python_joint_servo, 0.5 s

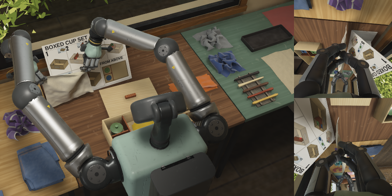R joints 122 -5 -128 52 -49 61 -16, 654 74 262, -3 34 -94, -100 -3 3, 0, tips 0 -7 145, 23 -3 145, 0 8 149, -23 -4 145. L joints 126 26 -137 54 -76 62 -65, 657 291 268, 0 -35 -94, 100 1 -1, 0, tips 0 2 144, 23 -1 145, 0 -12 149, -23 -1 145. Torso joints 612. Base. Camera -525 382 1554, 55 -30 -78, -42 -91 5
right.servo_j([2.136, -0.091, -2.242, 0.909, -0.861, 1.064, -0.272])
right.gripper.move(0.000)
right.move_thumb(0.000, -0.007, 0.145)
right.move_index(0.023, -0.003, 0.145)
right.move_middle(0.000, 0.008, 0.149)
right.move_ring(-0.023, -0.004, 0.145)
left.servo_j([2.192, 0.453, -2.399, 0.944, -1.319, 1.073, -1.130])
left.gripper.move(0.000)
left.move_thumb(0.000, 0.002, 0.144)
left.move_index(0.023, -0.001, 0.145)
left.move_middle(0.000, -0.012, 0.149)
left.move_ring(-0.023, -0.001, 0.145)
torso.move(0.612)
base.move(0.000, 0.000, 0.000)

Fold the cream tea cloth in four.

right.move_thumb(0.000, 0.002, 0.142)
right.move_middle(0.000, -0.003, 0.145)
right.move_ring(-0.023, -0.003, 0.145)
left.move_thumb(0.000, -0.003, 0.141)
left.move_index(0.023, -0.002, 0.145)
left.move_middle(0.000, -0.002, 0.145)
